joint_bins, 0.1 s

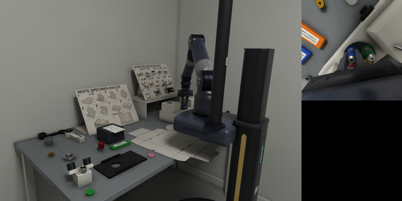R joints 44 60 72 0 49 168, 442 -371 865, 0 0 -100, 53 85 0, 24. Torso joints 571. Base. Camera -442 996 1265, 66 -72 -22, -74 -68 2

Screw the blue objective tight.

128 128 128 128 128 128 90 128 128 128 128
